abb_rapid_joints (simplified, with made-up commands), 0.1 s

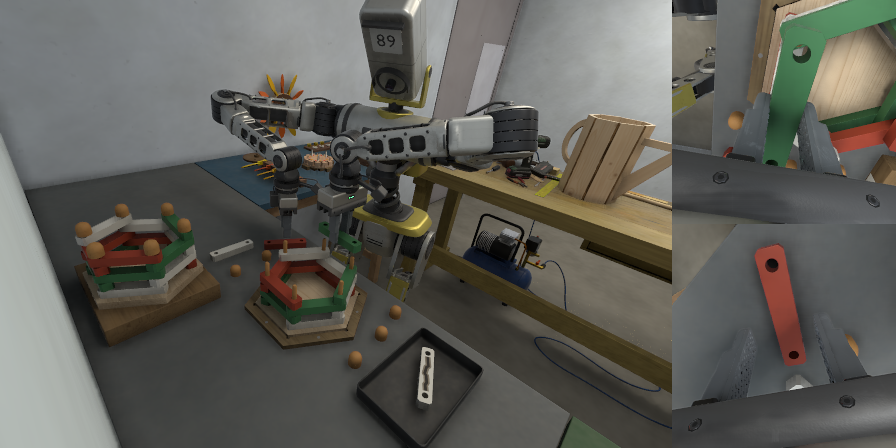R joints 97 52 -113 135 -99 74 -52, 297 -173 64, 0 0 -100, 69 72 0, 50. L joints 113 23 -109 110 108 -74 -22, 370 45 159, 0 0 -100, 97 -24 0, 24. Torso joints 431. Base. Camera 956 367 553, -76 -43 -48, -53 84 9
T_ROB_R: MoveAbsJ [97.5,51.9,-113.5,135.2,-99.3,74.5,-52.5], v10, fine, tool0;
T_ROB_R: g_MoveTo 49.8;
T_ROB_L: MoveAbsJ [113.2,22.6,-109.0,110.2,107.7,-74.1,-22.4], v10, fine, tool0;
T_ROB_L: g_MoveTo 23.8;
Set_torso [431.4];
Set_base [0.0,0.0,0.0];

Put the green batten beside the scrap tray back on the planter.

T_ROB_R: MoveAbsJ [96.2,51.7,-114.1,134.7,-101.0,73.8,-52.4], v60, fine, tool0;
T_ROB_L: MoveAbsJ [112.2,22.6,-109.7,110.5,106.4,-73.2,-22.1], v40, fine, tool0;
T_ROB_L: g_MoveTo 0.3;
Set_base [-0.1,0.0,0.0];
